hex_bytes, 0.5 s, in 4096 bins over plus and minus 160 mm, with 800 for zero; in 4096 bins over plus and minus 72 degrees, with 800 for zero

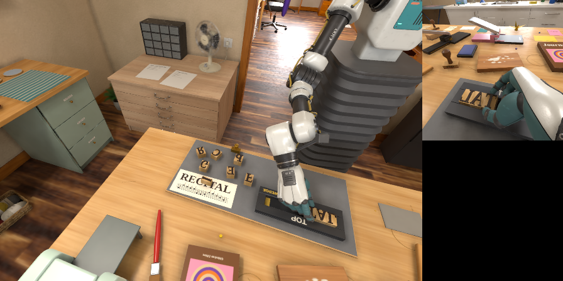R 289 518 252, 57 78 -27, -37 -6 -93, 17, tips 15 25 124, 15 70 125, 7 45 63, -10 42 56, -22 42 51. Base. Camera 559, 2 70 71, 100 -2 0

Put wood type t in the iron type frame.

8778137097DA80B819AB97FD7648017FE8868018007E685E8077F78487F87F182B800800800
